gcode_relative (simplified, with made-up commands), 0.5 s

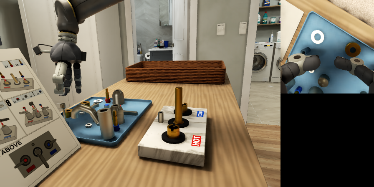R 847 78 942, 3 28 -96, 55 -80 -22, 23, tips 0 -24 157, 30 124 157, 0 22 160, -30 125 157. Base. Camera 327 537 1117, 43 -86 -28, -90 -43 -5

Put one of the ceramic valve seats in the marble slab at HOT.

G91 G1 X-0.9 Y-10.1 Z0.3 A-2.1 B0.9 C5.7 S22.6
